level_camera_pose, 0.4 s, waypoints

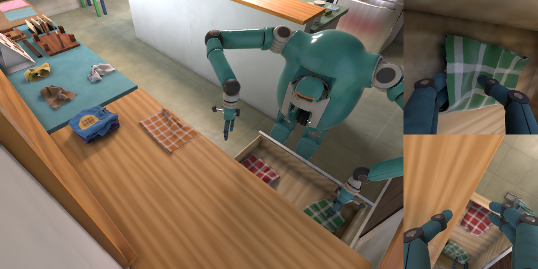R 121 852 778, -1 98 -21, 27 20 94, 60, tips 0 -39 146, 12 38 147, -12 38 147. L 595 1076 476, -32 90 -30, -65 -44 -62, 20, tips 0 19 145, 12 -18 147, -12 -18 147. Base. Camera 1761, 0 74 67, 100 0 0
R530713445499598479527520594060t500500500i500500500m500500500 L649769369468590470435456438020t500500500i500500500m500500500 B500500500

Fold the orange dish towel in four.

L648769369468590470435456438027t500503500i500497500m500497500
